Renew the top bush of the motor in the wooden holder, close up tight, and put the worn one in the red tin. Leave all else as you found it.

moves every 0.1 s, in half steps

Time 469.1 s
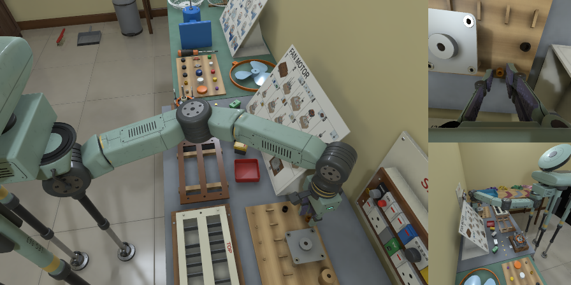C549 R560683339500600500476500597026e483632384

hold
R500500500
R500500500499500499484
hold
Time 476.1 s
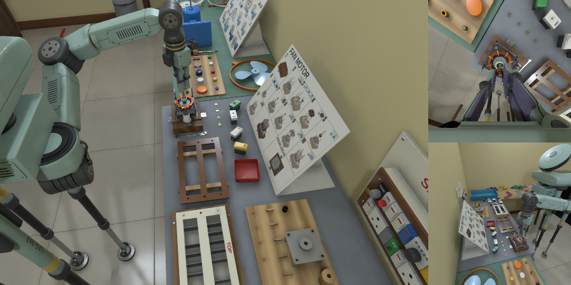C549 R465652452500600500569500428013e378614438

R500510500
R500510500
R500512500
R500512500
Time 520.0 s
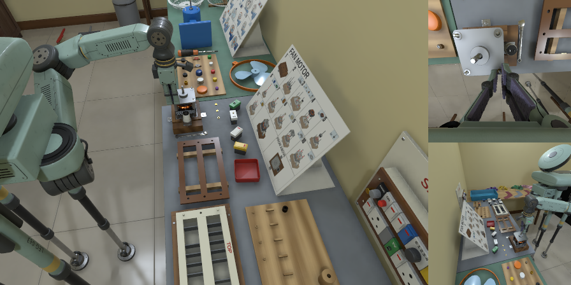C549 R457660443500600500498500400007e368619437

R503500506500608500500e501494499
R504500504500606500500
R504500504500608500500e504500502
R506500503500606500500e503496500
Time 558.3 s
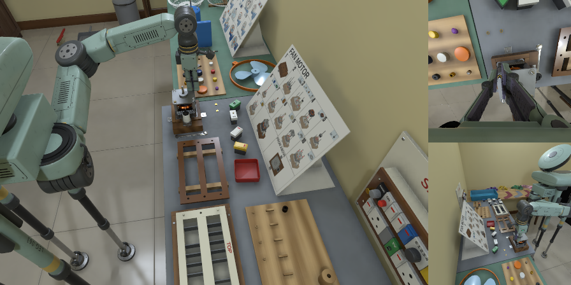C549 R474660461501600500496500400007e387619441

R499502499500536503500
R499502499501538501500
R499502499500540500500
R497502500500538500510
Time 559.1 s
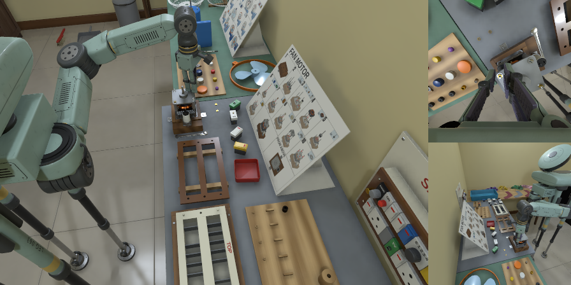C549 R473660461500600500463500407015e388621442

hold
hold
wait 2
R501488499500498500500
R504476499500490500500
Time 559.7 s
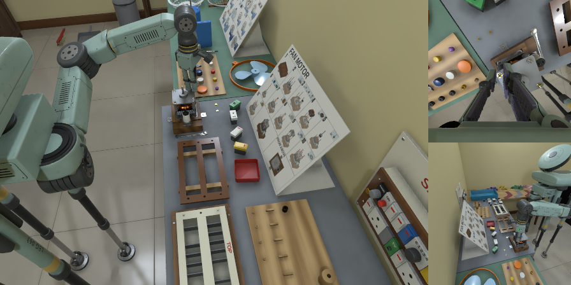C549 R474659460500600500464500407014e388620442

R517476501500456500500
R531484502500418500500
R544498501500398500500
R552510501500392500500
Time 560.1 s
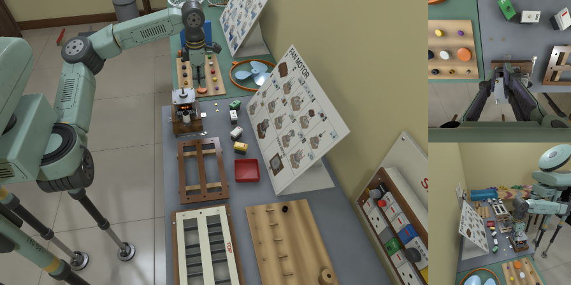C549 R480656461500600500514500401014e394615441

R557528503500390500500
R557542503500392500500
R551562502501398499500
R544580501501404499500
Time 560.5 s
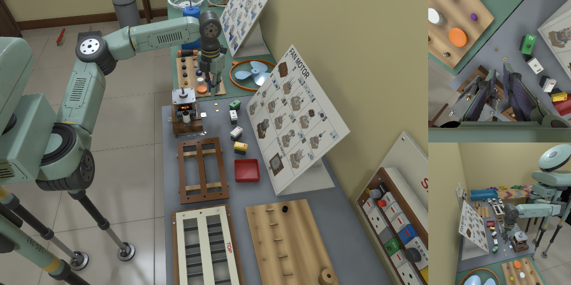C549 R493668461500600500586500449014e405615440

R530588500501424499500
R514580501501452499500
R506562500500474500500
R503540500500490500500
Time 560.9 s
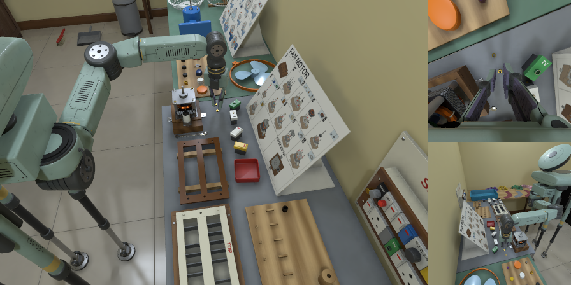C549 R496683461499600500598501479014e408620442

R500520500
hold
hold
hold
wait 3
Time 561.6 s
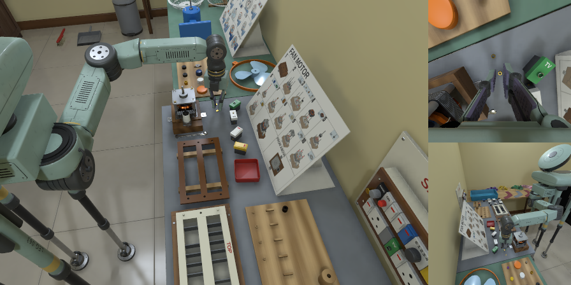C549 R496684461500600500598500479014e408622442

R501510499
R503518500
R501520501500498500500
R500516500
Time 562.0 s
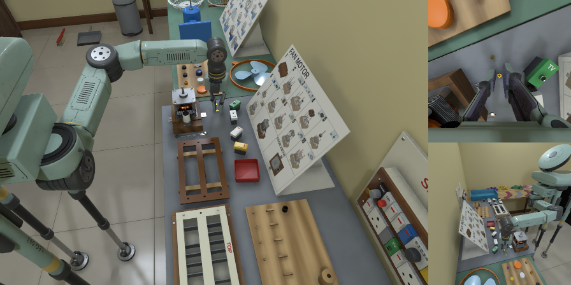C549 R496687461500600500598500480014e408623443

hold
hold
R500502500500500500492
hold
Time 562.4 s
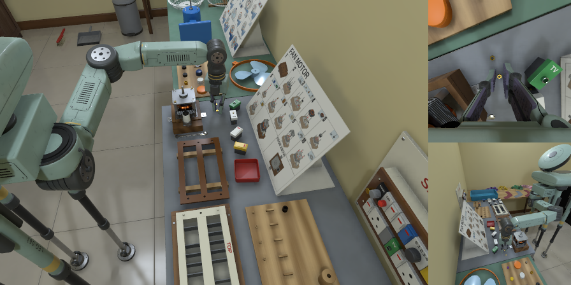C549 R496688461500600500598500480014e408623443

hold
hold
hold
R500500500500500500497
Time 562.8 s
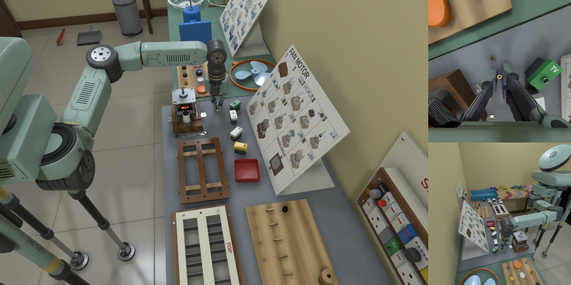C549 R496688461500600500598500480007e408623443

hold
hold
R500490500
R500476500
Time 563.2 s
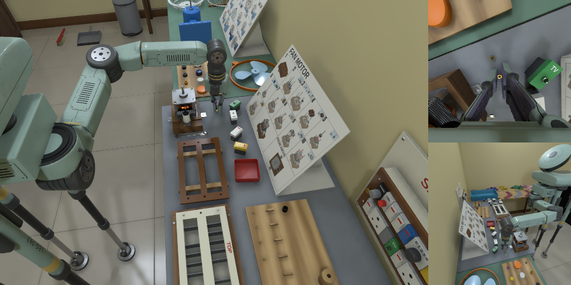C549 R496688461500600500598500480007e408623443

R499458499500496500500
R494446497500490500500
R488426492500484500500
R478414485500476500500
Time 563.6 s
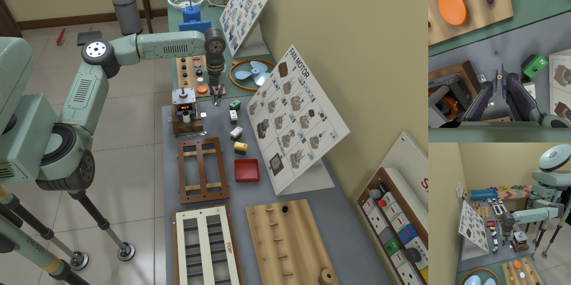C549 R495678461500600500599500485007e406617441

R466410477500468500500e467456487
R456412470500460500500e457474491
R445422461499452501500e448490496
R436436456499446501500e441492494
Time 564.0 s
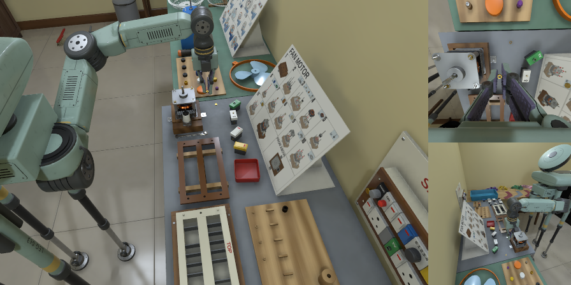C549 R487659455501600501599499512007e397610439

R436458456499444501500e441500497
R442482460499444501500e445510499
R464506476499462501500e466512501
R486522491499484501500
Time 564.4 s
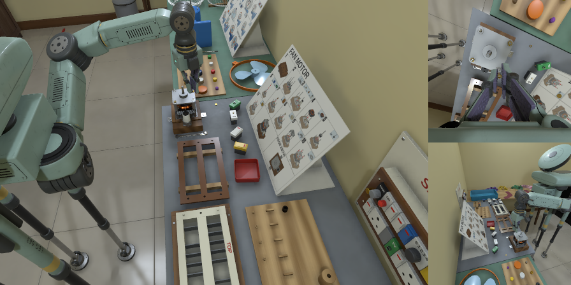C549 R474651446501600501586499551007e386611438

R499518499499494501500
R500508500
hold
hold
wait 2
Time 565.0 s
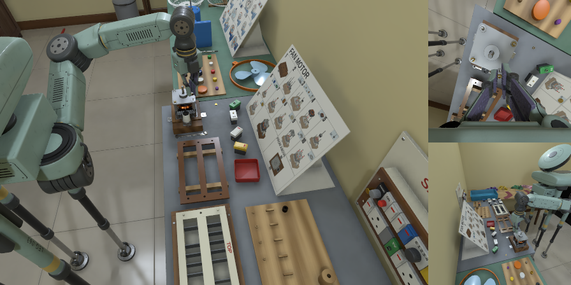C549 R473654446500600500585500553007e385612439

hold
R501502501
R501506501
R501510501
R500512500
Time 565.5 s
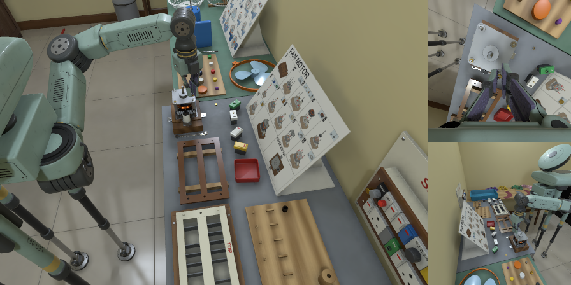C549 R474655446500600500585500553007e385612439

R500512500
R500510500
R500510500
R499510501
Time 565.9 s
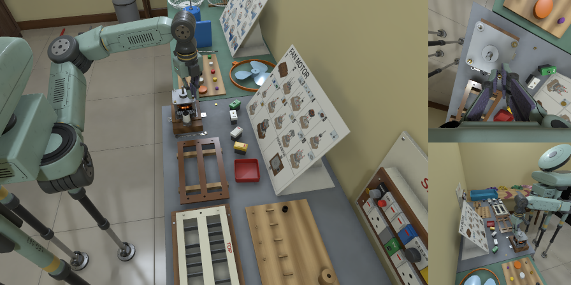C549 R474657446500600500585500553007e385613439

R499512501
R500510500
R500508500
hold
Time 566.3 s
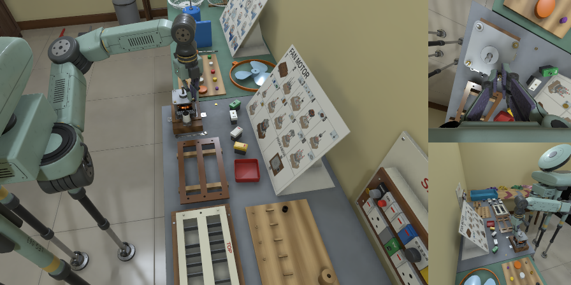C549 R474659446500600500585500553007e385614439

hold
R503502500500546500500
R504502502500592500500
R506502500500608500500
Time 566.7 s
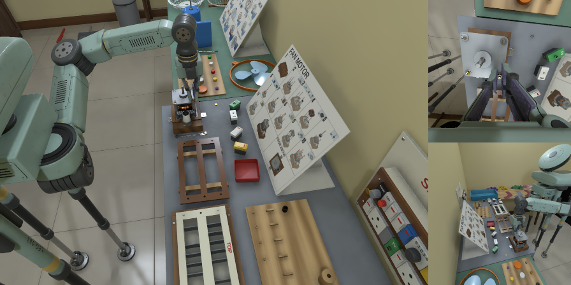C549 R474659446500600500599500513007e386617440

R506502500500612500500e506508503
R506502500500612500500
R504502499500608500500e506508503
R504502496500610500500e504494499
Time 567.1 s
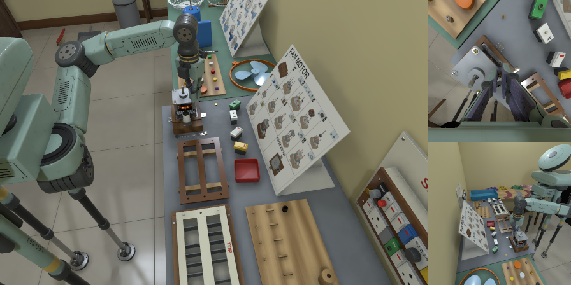C549 R475660446500600500576500435007e387619441

R504502496500610500500
R503502494500610500500e503500500
R502502496500610500500e501496499
R500502494500610500500
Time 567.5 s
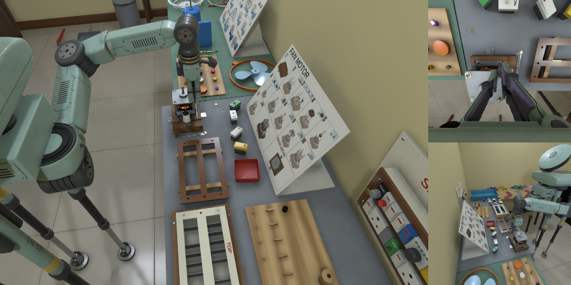C549 R476660445500600500504500400007e388618441

R500502494500608500500e500498500
R499502496500608500500
R499502496500610500500e499504501
R497502497500608500500e494494497
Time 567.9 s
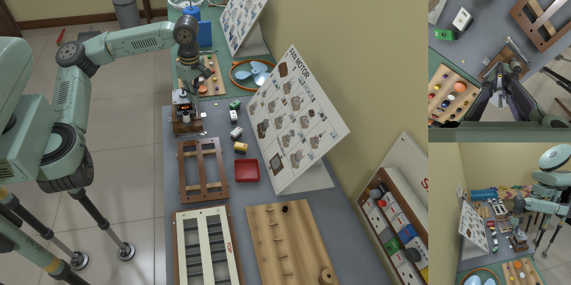C549 R475660444500600500429500429007e387619441

R497502497500608500500
R496502498500610500500e497502500
R494502500500610500500e493496498
R494502500500610500500e494500500
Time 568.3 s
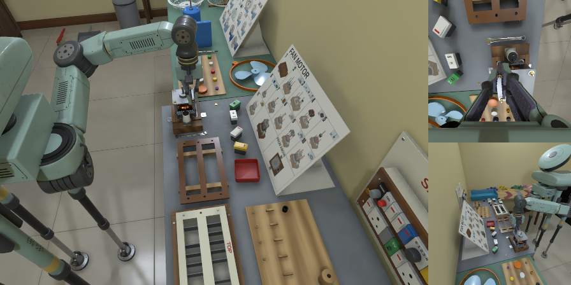C549 R474660443500600500400500505007e386619441

R496502501500608500500e494494497
R496502501500608500500
R496502504500608500500e496496498
R496502504500610500500e496496498
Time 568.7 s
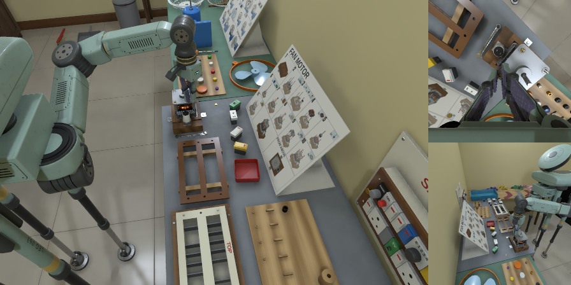C549 R473660444500600500436501577007e385618441

R498502504501600501507
R500502503501562501500
R500500500500522500500
hold
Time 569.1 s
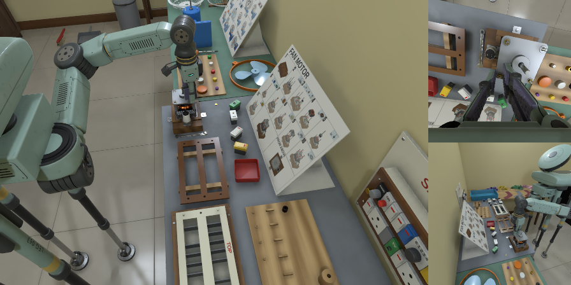C549 R473660444500600500469500595014e385621442

R500500500500492500500
R501502499500452500500
R502502496500408500500
R503500494500388500500e496462487
